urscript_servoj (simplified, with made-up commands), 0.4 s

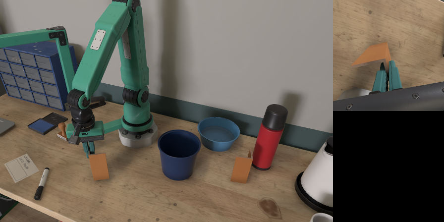R joints 62 -2 138 43 -41, 128 -244 114, 0 0 -100, -36 -93 0, 5. Camera 792 -363 712, -70 45 -55, 53 85 1
servoj([1.0891, -0.0280, 2.4092, 0.7591, -0.7159])
rq_move(244)

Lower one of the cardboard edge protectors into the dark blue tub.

servoj([1.0026, -0.2599, 2.3041, 1.0952, -0.6843])
rq_move(241)
